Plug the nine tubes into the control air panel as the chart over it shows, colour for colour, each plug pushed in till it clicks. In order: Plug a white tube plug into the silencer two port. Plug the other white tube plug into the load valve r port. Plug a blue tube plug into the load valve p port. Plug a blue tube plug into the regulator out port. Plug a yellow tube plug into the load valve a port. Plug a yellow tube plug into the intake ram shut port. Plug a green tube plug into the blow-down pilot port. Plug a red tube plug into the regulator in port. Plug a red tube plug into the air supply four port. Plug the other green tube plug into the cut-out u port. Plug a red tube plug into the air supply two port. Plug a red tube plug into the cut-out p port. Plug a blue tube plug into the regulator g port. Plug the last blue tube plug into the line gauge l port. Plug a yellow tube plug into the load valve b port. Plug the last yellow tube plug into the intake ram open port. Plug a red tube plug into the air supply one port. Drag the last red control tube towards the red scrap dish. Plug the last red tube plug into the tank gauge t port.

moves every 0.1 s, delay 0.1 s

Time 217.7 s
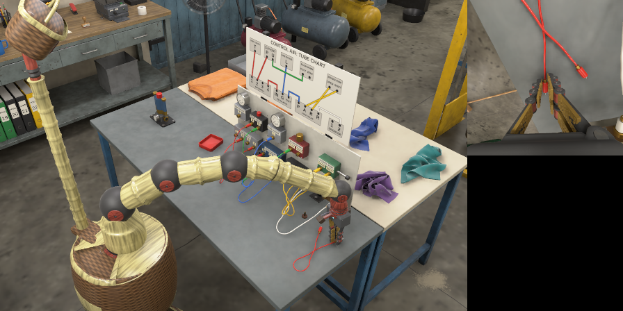C538 R601839552509599505456500590011e495733541

R478449491500499500500
R471441488
R467441487500499501500
R465442486500499501500
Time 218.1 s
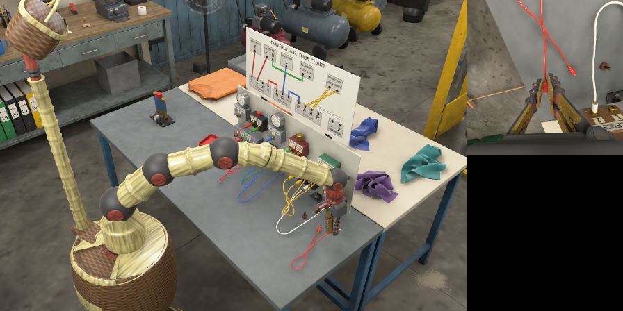C538 R592820548511599505455500589011e483713538

R465443486
R465442486500499501500
R465441486
R464441486500499502500
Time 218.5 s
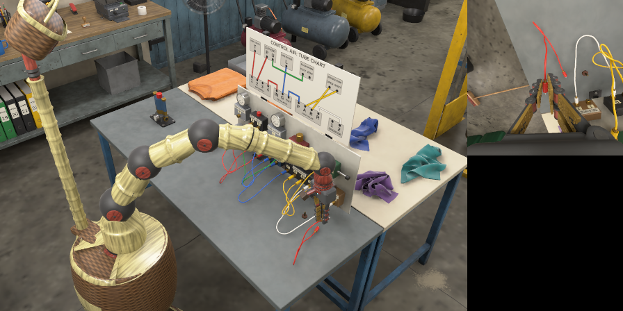C538 R578797543511599505453500589011e468694535

R464442486500499502500
R465442486
R465442487499499501500
R462443490499499501500
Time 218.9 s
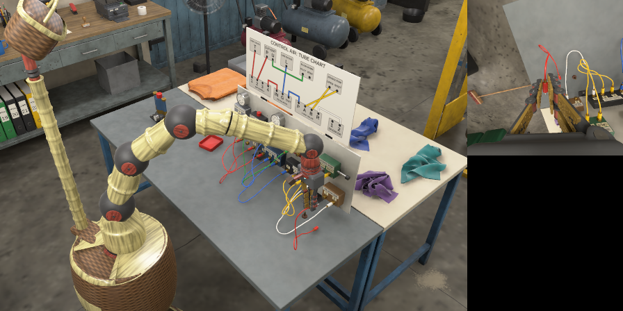C538 R562772537510599505452500588011e452681533

R458446495500498501500
R453455508
R450466521500498501500
R449481535500498501500
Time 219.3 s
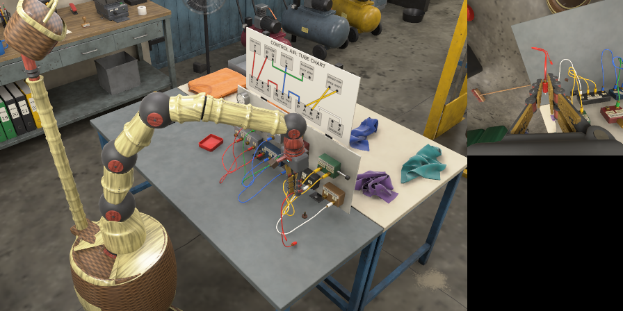C538 R547755537511599505451500587011e433671534

R450492544500498501500
R451500548500498502500
R452502548500497502500
R453502548
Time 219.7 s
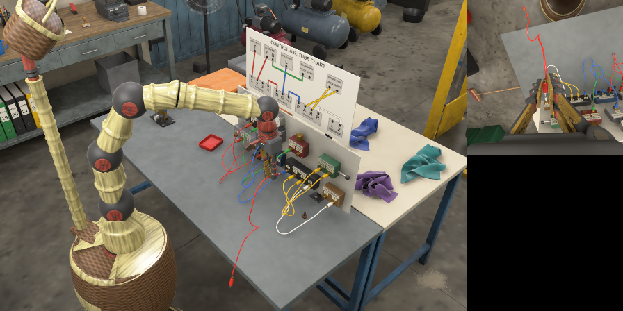C538 R527753555510599504448501585011e416667537

R453502548501498501500
R452502549501498501500
R452502549502497501500
R452502549
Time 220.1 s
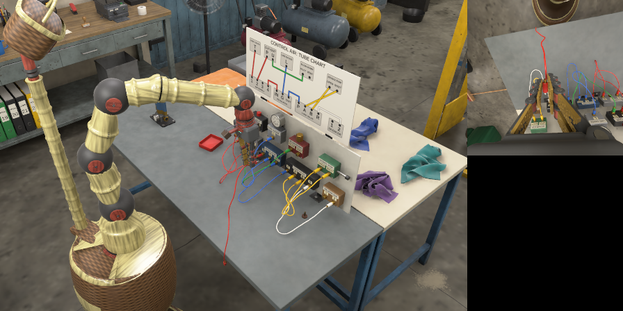C538 R506755577510599505445501583011e403665537

R453502549501498501500
R453502549501498501500
R453503549501498501500
R452503548501498501500
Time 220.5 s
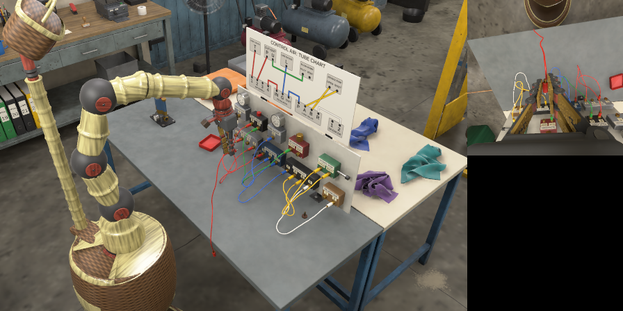C538 R489756595510599505443502582011e396665536

R453503548502497501500
R453502549
R453503549501498502500
R453503549501498502500
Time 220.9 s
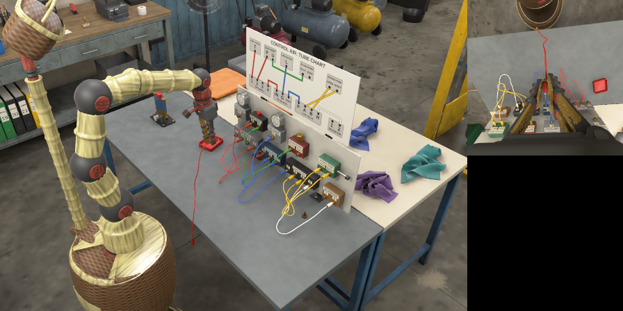C538 R470758615510599506441501581011e395665536

R453503548501497501500
R454503548
R455504549502498501500
R463511552502498502500
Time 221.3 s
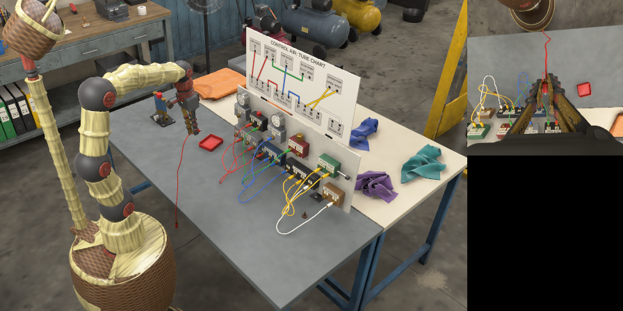C538 R451760634510599505439502579011e397665542

R474519554501498502500
R493529553
R510536551501499501500
R524541544
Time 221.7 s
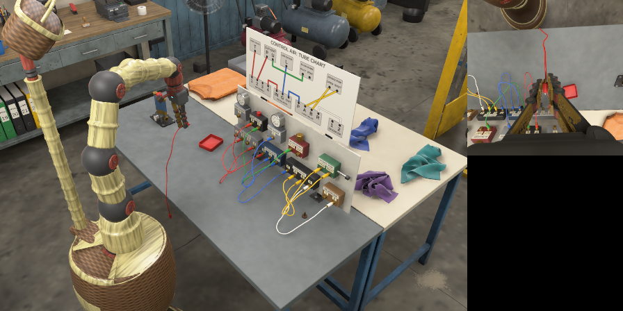C538 R443769656508600505437501577011e404670562

R530542540
R533542537
R533542537
R533543538
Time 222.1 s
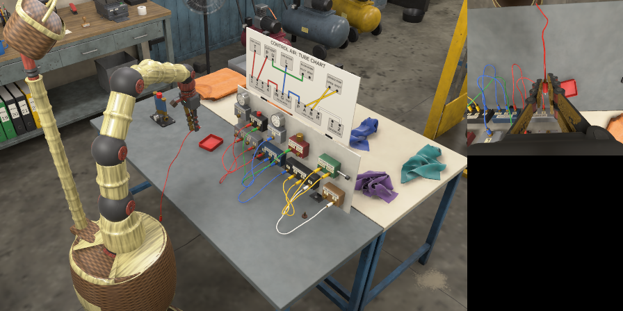C538 R457789675507600505436501577011e414679582

R533543538
R534543538
R534542538
R535541536
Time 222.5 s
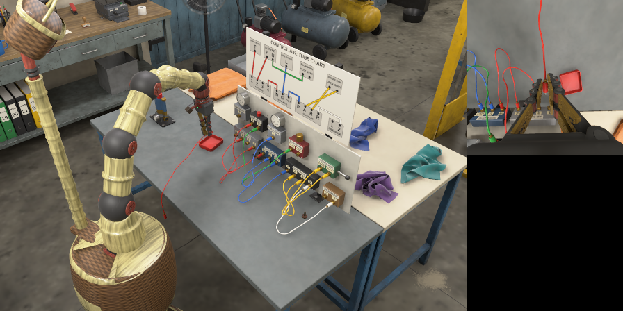C538 R469804689507600505436501577011e425694600

R534539534
R531532529
R526525524
R520516516
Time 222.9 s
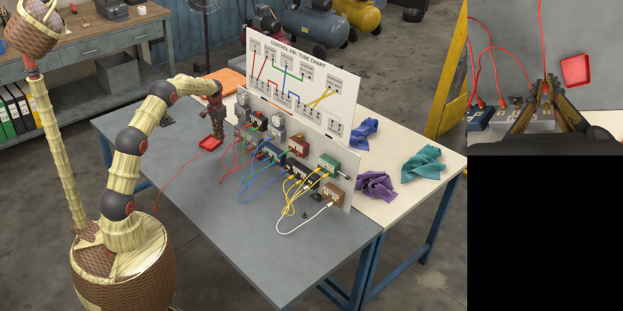C538 R482819703507600505436501577011e434711612

R513510510
R507504504
hold
hold
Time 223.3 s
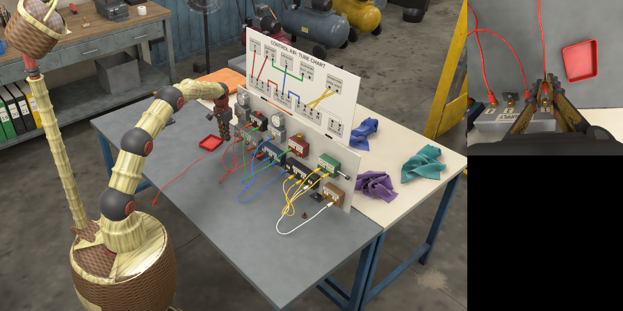C538 R487824707508599506436500577011e436715615

hold
hold
hold
R501498498
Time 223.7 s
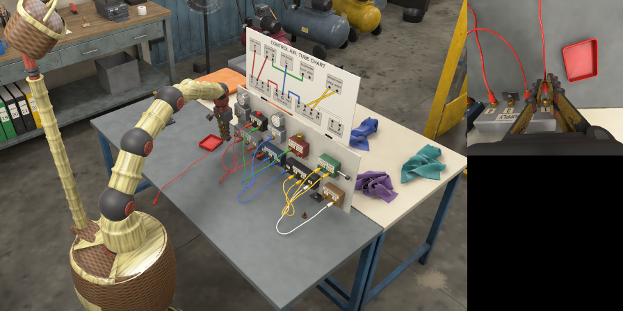C538 R487824707508599506436500577011e436715615

hold
hold
hold
R501498499
